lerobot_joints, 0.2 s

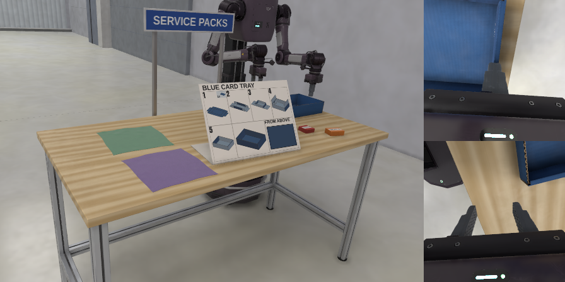R joints -9 18 -21 122 41 -111 -95, 361 -203 116, 0 0 -100, 99 -17 0, 60. L joints 19 -8 -8 81 -23 -102 -146, 528 91 90, 0 0 -100, 0 100 0, 0. Torso joints 845. Base. Camera 1780 -1538 533, -75 55 -37, 57 82 7
{"right_j1.pos": -9.5, "right_j2.pos": 18.4, "right_j3.pos": -20.8, "right_j4.pos": 122.2, "right_j5.pos": 40.8, "right_j6.pos": -110.9, "right_j7.pos": -94.7, "right_grip.pos": 54, "left_j1.pos": 18.9, "left_j2.pos": -7.8, "left_j3.pos": -8.4, "left_j4.pos": 81.0, "left_j5.pos": -23.3, "left_j6.pos": -101.8, "left_j7.pos": -146.5, "left_grip.pos": 0, "t1.pos": 844.9, "forward.pos": 0.0, "left.pos": 0.0, "turn_left.pos": 0.0}

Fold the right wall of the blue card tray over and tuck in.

{"right_j1.pos": -9.4, "right_j2.pos": 18.4, "right_j3.pos": -20.8, "right_j4.pos": 122.2, "right_j5.pos": 40.8, "right_j6.pos": -110.9, "right_j7.pos": -94.7, "right_grip.pos": 54, "left_j1.pos": 18.8, "left_j2.pos": -7.6, "left_j3.pos": -8.6, "left_j4.pos": 80.2, "left_j5.pos": -23.3, "left_j6.pos": -100.9, "left_j7.pos": -146.2, "left_grip.pos": 0, "t1.pos": 844.9, "forward.pos": 0.0, "left.pos": 0.0, "turn_left.pos": 0.0}
